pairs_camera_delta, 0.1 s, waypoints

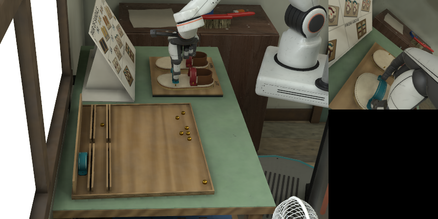R 41 -146 1813, -3 84 55, -7 -55 83, 36, tips 22 27 176, 22 106 178, 9 63 92, -14 59 82, -31 59 74. Base. Camera 923, 4 -84 -54

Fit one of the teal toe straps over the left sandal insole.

position x=+0 y=+3 z=+2 rotation rx=+0.4 ry=-0.6 rz=+0.0 grip=-14 thumb thumb_x=+0 thumb_y=+6 thumb_z=-1 index index_x=+0 index_y=-6 index_z=-1 middle middle_x=+0 middle_y=+0 middle_z=+0 ring ring_x=+0 ring_y=-1 ring_z=+1 little little_x=+1 little_y=+0 little_z=+0 | base forward=+0 left=+0 turn_left=+0.0
